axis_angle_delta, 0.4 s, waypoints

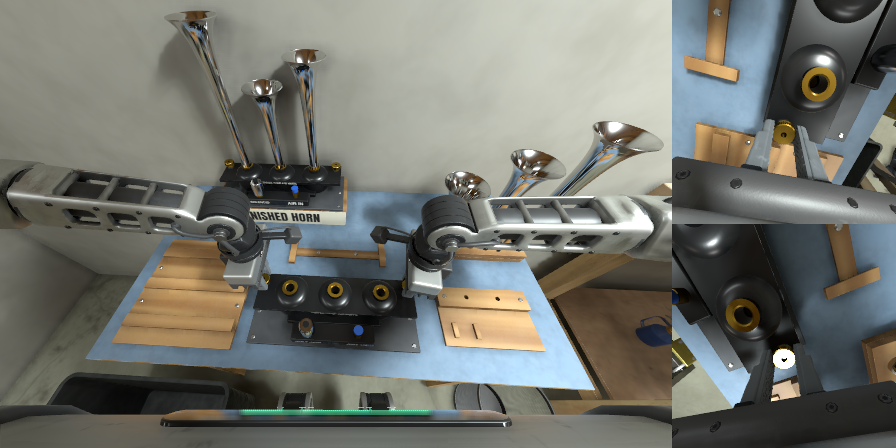R 308 -152 67, 0 0 -100, 98 -21 0, 24. L 324 156 68, 0 -1 -100, -100 1 0, 24. Base. Head 0 52. Camera 115 0 517, 62 0 -78, 0 -100 0

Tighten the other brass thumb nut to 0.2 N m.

right position: 0.0 -0.1 0.0; rotation: -0.01 0.00 -1.00 55.1; gripper: 1.2
left position: 0.0 0.1 0.0; rotation: 0.00 -0.01 -1.00 54.5; gripper: 1.2
base: 0.0 0.0 0.0
